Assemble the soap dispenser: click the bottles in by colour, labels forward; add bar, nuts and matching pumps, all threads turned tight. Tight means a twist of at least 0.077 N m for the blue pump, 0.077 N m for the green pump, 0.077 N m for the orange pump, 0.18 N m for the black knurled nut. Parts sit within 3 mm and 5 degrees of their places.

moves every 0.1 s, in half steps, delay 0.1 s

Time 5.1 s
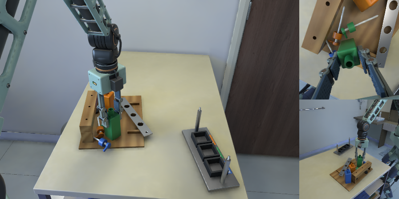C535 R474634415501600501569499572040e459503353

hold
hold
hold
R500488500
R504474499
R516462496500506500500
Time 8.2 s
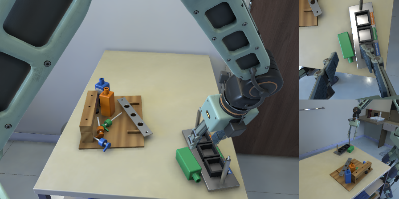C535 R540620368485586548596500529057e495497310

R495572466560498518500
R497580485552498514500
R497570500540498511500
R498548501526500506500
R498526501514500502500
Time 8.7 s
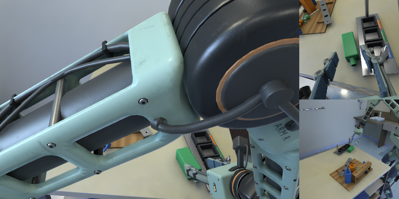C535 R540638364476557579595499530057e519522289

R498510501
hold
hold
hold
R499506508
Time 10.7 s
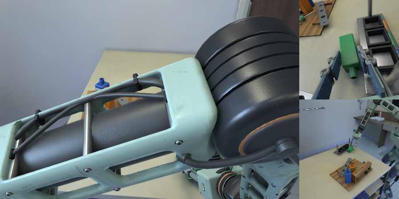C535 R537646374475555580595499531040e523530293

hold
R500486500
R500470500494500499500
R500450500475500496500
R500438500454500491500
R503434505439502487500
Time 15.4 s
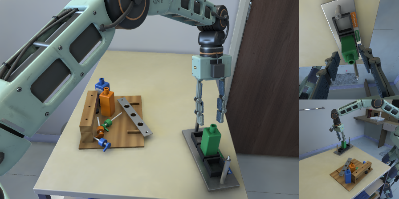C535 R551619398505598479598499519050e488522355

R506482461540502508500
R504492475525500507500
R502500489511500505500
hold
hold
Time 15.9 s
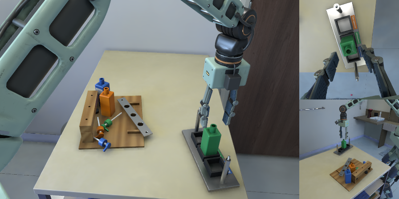C535 R552616392501600500598499518057e489509342

hold
hold
hold
R500514500
R500532500
R500554500
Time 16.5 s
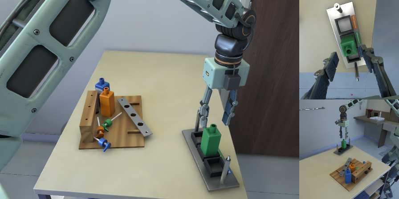C535 R552618392501600500598499518057e490511343

R500564500
R500558500
R500540500
R500518500
hold
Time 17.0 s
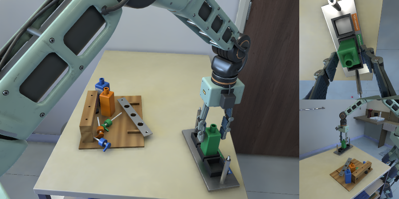C535 R552632392500600500598500518057e493516346

R500500500
R500500500500500500473
hold
hold
hold
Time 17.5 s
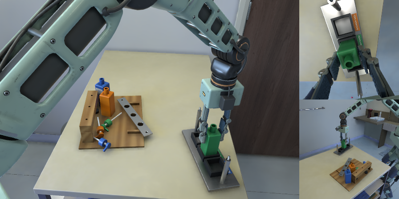C535 R552632392501600500598499518041e493516346

hold
hold
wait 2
R500512500
R500524500
R502536499
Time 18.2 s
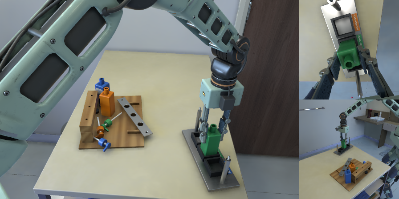C535 R552633392501600500598499518041e493517346

R503536500
R501538502
hold
hold
R500528500
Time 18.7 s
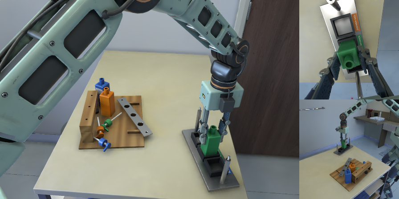C535 R552633392501600501598499518041e494517346

R500518500
R500508500
R500498500500500500500
R500496500
hold
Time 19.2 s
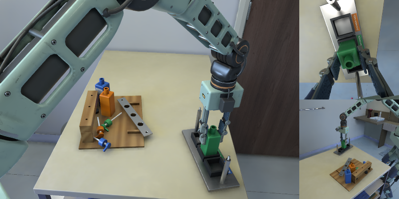C535 R552633392501600500598499518041e493516346

hold
hold
hold
R500492500
hold
hold
R500492500500500500513
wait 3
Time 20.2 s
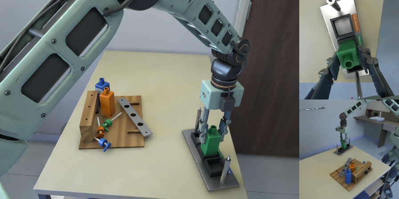C535 R552632392501600501598499518053e493516346

hold
hold
hold
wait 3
R500504500
hold
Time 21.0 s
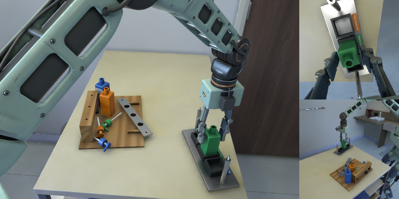C535 R552632392501600500598499518054e493516346

hold
hold
R500486500e501492492
R500468500e496484488
R500444500e488476484
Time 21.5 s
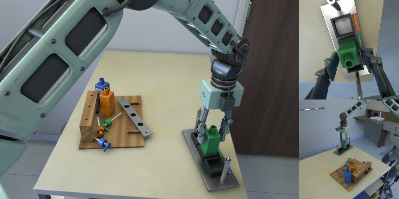C535 R552631392501600500598499518054e493514344

R497428502500498500500
R479424515500488500500
R457432533500478500503
R429458556500474500500
R408482571498474501500
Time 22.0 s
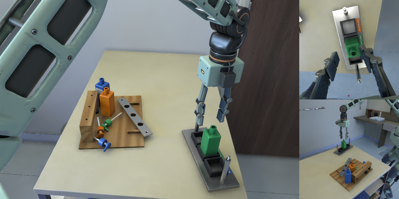C535 R543613399501600501595499531057e485507342

R397496579498474501500
R397500579500476500500
R399504575500476500500
R396504577500476500500
R398504578500476500500
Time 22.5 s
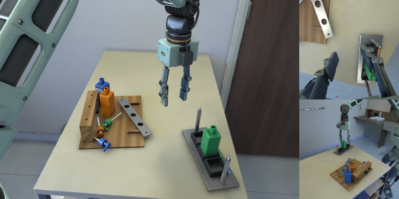C535 R515613420501600500585499552057e474507351

R400502577500476500500
R398504578501476502500
R397502579501476502500
R398504578500476500500e469534539
R398504578500476500500
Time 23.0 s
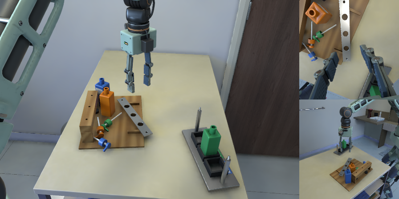C535 R487613441501600500571499570057e464514362

R400504577501476502500
R397504576501474502500
R407512569503476500500
R425520556502480499500
R452524537500484500500
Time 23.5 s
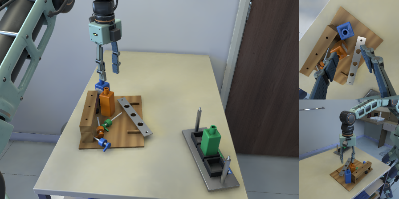C535 R462616460501600500554499584057e453530374

R477524519501490502500
R493514507
hold
hold
hold
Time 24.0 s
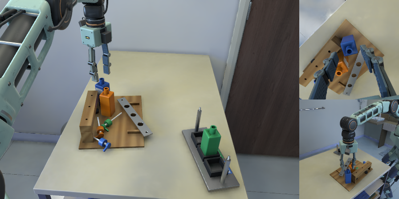C535 R459619463500600501550499586057e452534376

hold
R502500499500498500500
R500506500
R500514500
R500530500
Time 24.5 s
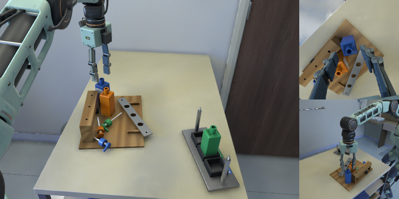C535 R459620463500600501550499587057e452535376

R502544499
R500548500
R501536502
R501520502
hold
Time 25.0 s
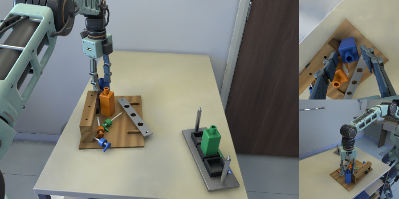C535 R459630463500600501550499587057e452539377

R500502500
R499500498500500500473
hold
R500500500
hold
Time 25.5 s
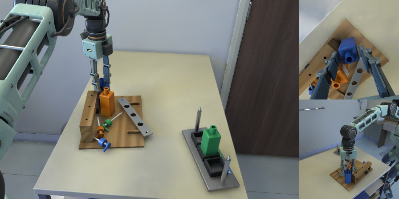C535 R459630463500600501550499587040e452538377

hold
hold
hold
hold
R500486500
R500466500
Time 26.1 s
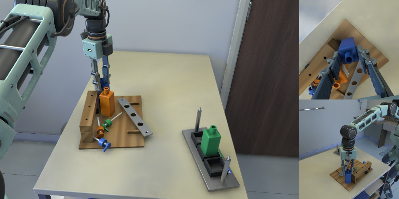C535 R459629463500600501550499587040e452538377

R500432500
R500404500
R503382498500498500500
R511376492500494500500
R532388472500480500500
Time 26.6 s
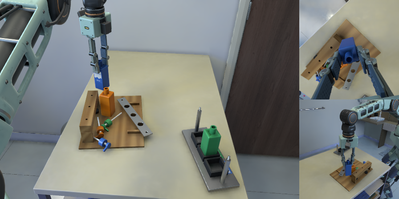C535 R461601461500600501546499589040e452530374

R554414452500464500500
R577448432500448500500
R590478420500438500500
R596496414497434500500e559436431
R597498413497432500500e558450434
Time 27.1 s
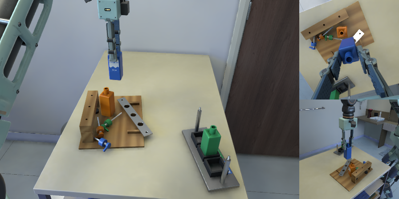C535 R481591444500600502502498600040e464509358

R597498413498432501500
R596498414500434500500
R596498414499434498500
R597500413499432498500
R597500413497432500500
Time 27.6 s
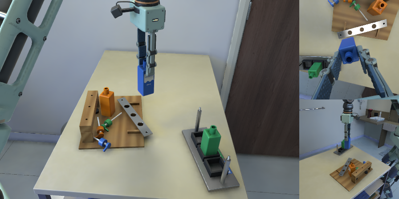C535 R507592420500600502442499582040e476499340

R597498413498432501500
R597498413500432500500
R597498413500432500500
R597498413499432498500
R596500414499432498500
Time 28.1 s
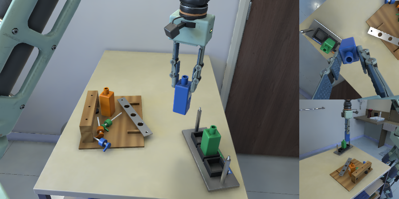C535 R533591396500600501405499532040e487497326

R594510415499434498500
R589526421500438500500e550518457
R569562438500452500500e551528468
R545594460499468498500
R520606483499484498500
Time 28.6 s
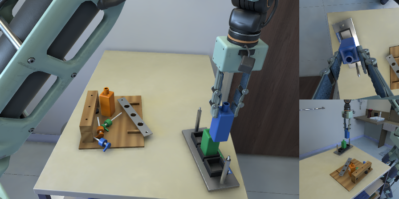C535 R554607378500600501402500482040e499503317

R506600495
R500574500
R498544501
R497520500
hold
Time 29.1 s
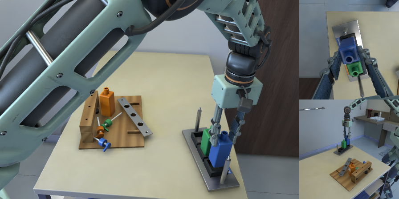C535 R555622377500600500402500482040e504509319

hold
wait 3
R500496500
hold
hold
hold
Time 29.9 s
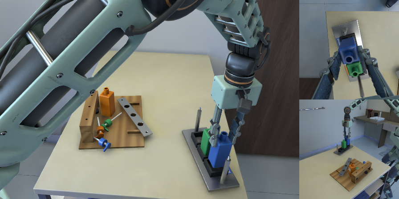C535 R555621377500600501402500482041e504509319

R498510501
R498520501
R500528500
R501530502
R500530500
R500534500
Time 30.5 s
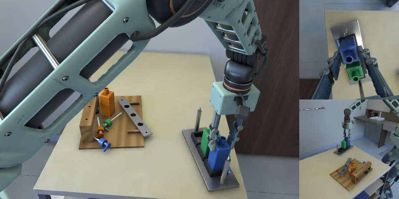C535 R555627377500600500402500482041e506511321

R500536500
R501536502500498500500
R501538502
hold
hold
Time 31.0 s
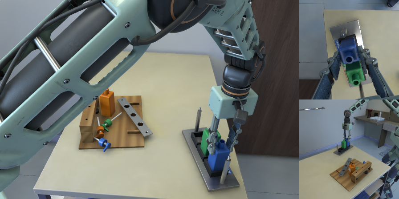C535 R554629377501600500402501482041e507513321

R500528500
R500516500
R500506500
R500496500
R500494500
hold
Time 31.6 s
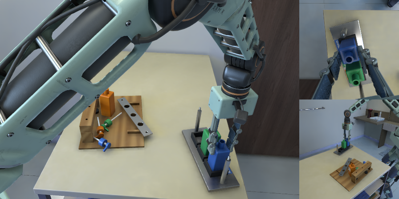C535 R555629377500600500402500482041e506512321

hold
R500494500500500500513
hold
hold
R500502500
hold
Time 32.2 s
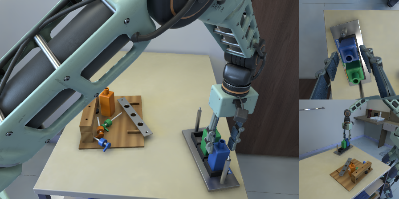C535 R555628377501600500402501482054e506511321

hold
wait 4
R499502498
hold
hold
hold
